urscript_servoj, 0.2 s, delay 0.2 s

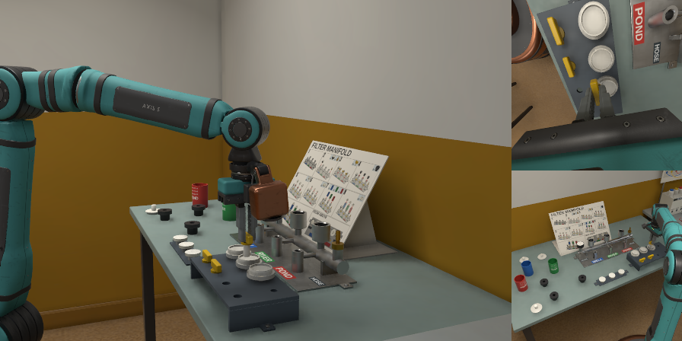R joints 29 3 99 0 78 54, 610 -302 132, 0 -1 -100, 99 13 0, 11. Camera 380 -1315 439, 24 96 -16, 97 -24 0
servoj([0.5001, 0.0544, 1.7222, -0.0052, 1.3589, 0.9388])
rq_move(230)

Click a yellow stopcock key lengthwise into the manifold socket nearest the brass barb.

servoj([0.3457, 0.1519, 1.6051, 0.0036, 1.3832, 1.1005])
rq_move(253)
